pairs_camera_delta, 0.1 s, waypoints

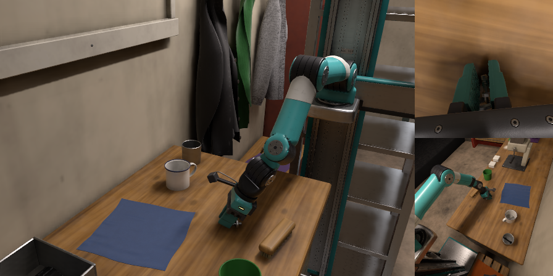R 54 237 1049, -48 78 40, 9 -41 91, 15. Camera 671, 2 -91 -42

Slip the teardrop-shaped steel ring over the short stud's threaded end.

position x=-1 y=-18 z=-8 rotation rx=+0.2 ry=+0.0 rz=+0.1
